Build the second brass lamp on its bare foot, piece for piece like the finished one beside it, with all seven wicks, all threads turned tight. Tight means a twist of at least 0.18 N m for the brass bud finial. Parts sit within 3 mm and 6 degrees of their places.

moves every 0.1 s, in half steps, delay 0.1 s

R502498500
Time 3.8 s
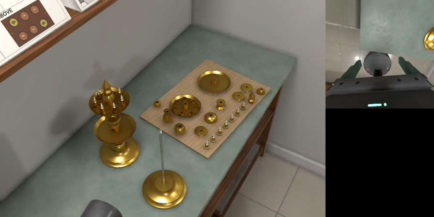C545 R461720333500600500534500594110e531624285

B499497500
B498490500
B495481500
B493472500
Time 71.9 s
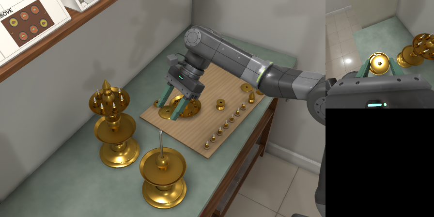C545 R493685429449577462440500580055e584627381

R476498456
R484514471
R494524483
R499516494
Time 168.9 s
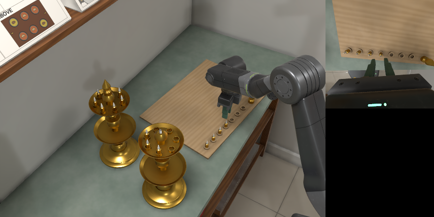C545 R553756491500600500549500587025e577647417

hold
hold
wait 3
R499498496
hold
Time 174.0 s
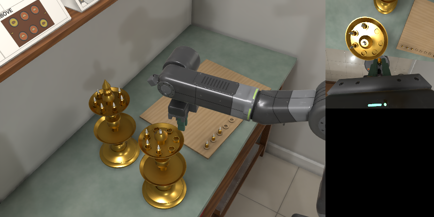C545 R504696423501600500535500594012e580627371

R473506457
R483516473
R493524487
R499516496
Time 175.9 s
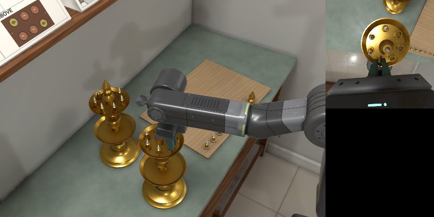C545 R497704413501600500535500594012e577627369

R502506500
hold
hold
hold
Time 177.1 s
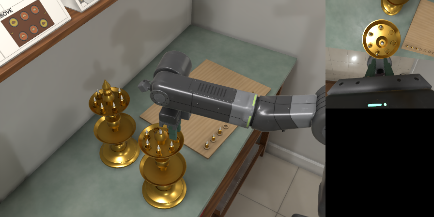C545 R501692415500600500536500593022e580626368

R561546536500506500500
R565556543500508500500
R567560551500510500500
R562562558500510500500
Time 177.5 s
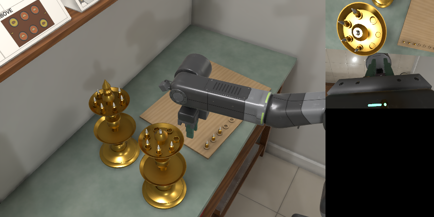C545 R514703424500600500542500591022e586625369

R556560564500510500500
R549558570502510500500
R545558577502510500500
R541556580502510500500
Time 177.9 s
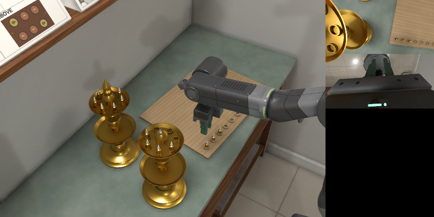C545 R525715437500600500548501588022e586625375

R537556581502512500500
R537554581500512500500
R537554581500510500503
R537554581502510500500
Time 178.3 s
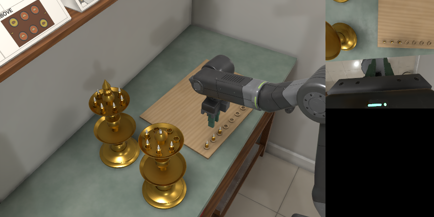C545 R535729458500600499556501583022e581630387

R537554579502510500500
R536558575502510500500
R532562568502508500500
R524568552502506500500
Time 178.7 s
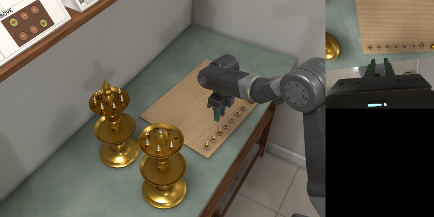C545 R543743476500600499562500578025e578637402

R517570535502506500500
R510560516
R505544505
R502522500
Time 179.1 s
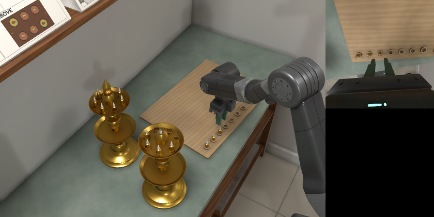C545 R546757483500600500564500576025e574644412

hold
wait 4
R499498496
hold
hold
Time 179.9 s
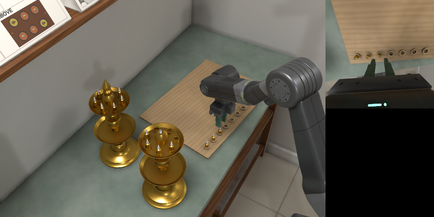C545 R546759483500600500564500576025e573645413

hold
R501518498
R501538498
R501546498
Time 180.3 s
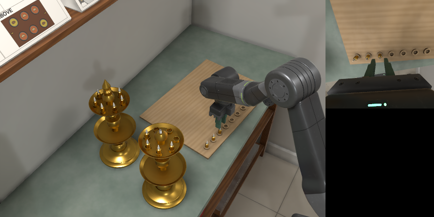C545 R546761483500600500564500576025e573646414

R501542498
R501532498
R501520498
R501508498
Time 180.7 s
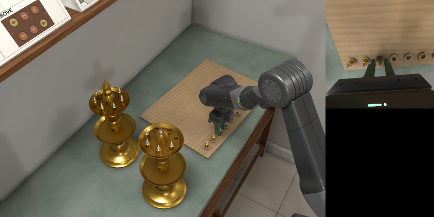C545 R546771483500600500564500576025e570650418

hold
R500498498500500502475
hold
R502498500500500500500
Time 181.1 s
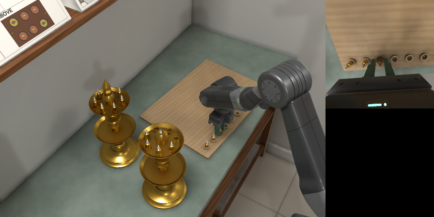C545 R546771483500600500564500576021e570650418

hold
hold
hold
R500480498
R499458496
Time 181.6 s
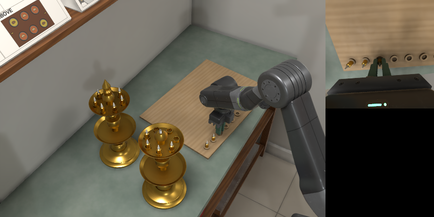C545 R546771483500600500564500576012e570651419

R498442492
R491436490
R478436479
R465436468
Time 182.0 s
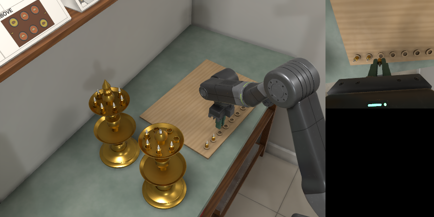C545 R545762482500600500564500576012e573645413

R455430460
R451426455
R448424451
R448422451
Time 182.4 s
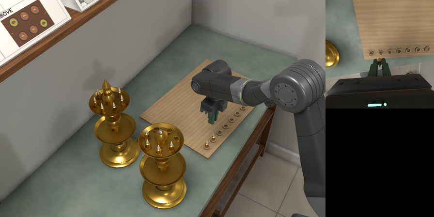C545 R535745474500600500564500576012e573639403

R449422453
R449424453
R446424452
R446422452
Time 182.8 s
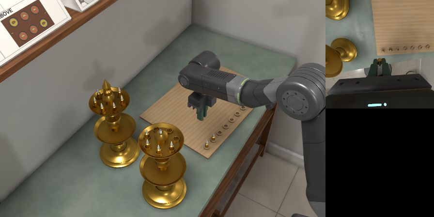C545 R523728464500600500565500576012e573635394

R449422453
R449424453
R449424453
R449426453
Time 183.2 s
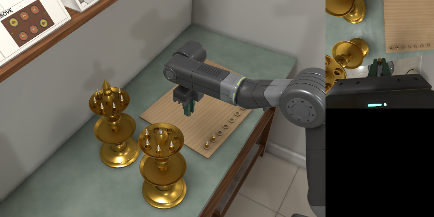C545 R511711454500600500564500576012e572633387

R448438451
R446454450
R441472447
R441488447
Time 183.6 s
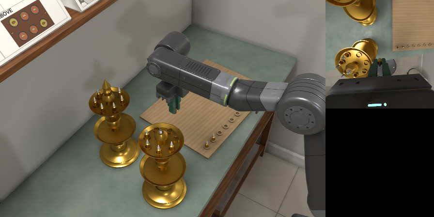C545 R499697443500600500565500576012e569633383

R451500455
R462506466
R478514479
R491522490
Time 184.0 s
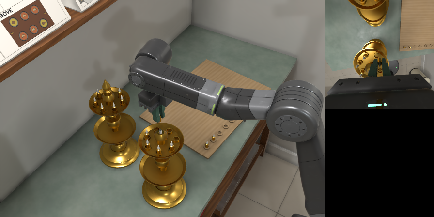C545 R487697434500600500565500576012e563635380

R499516496
hold
hold
hold
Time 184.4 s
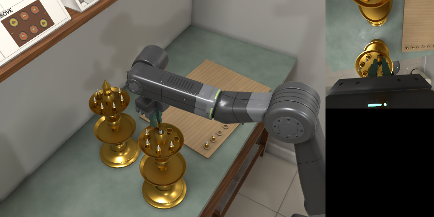C545 R486700432500600500564500576012e562636380

hold
hold
R502500500
hold
hold
R502498500
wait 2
R504508499
R504518499
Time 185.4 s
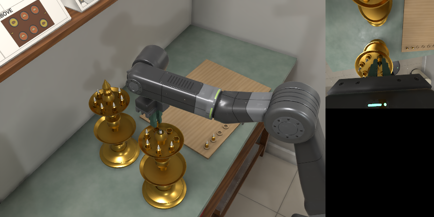C545 R486700433500600500564500576012e562636380

R501518498
R501514498
R502512500
R502510500500500500510
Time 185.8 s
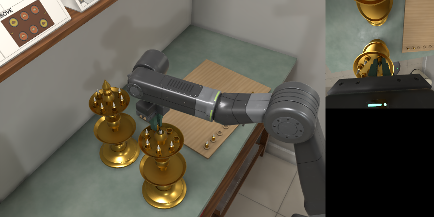C545 R486704432500600500564500576012e562636380

hold
R501500498
hold
hold
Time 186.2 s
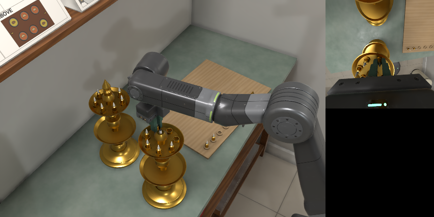C545 R486706433500600500564500576012e562636380

hold
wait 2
R502476500
R502452500
R504438499
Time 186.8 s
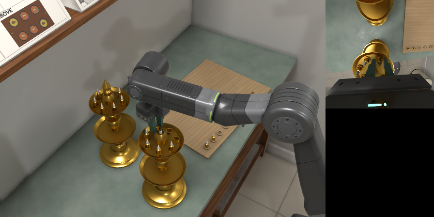C545 R486704433500600500564500576022e562636380

R509440502
R522462515
R536492528
R544522534
